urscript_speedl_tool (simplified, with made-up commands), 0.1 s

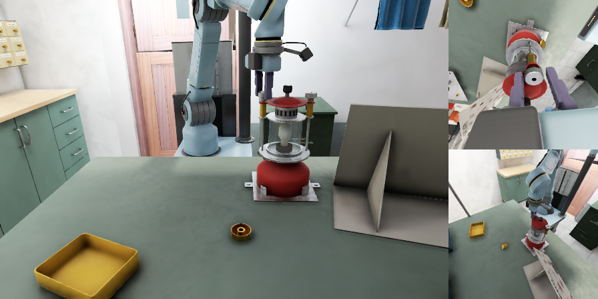R 98 145 686, 1 100 -1, -37 1 93, 34. Base. Camera 405, -1 39 92, 100 3 0

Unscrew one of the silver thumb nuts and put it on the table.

speedl(in_tool([0.034, -0.002, -0.002, 0.01, -0.01, 2.02]), a=5)
rq_move(133)
set_base([0.000, 0.000, 0.00])
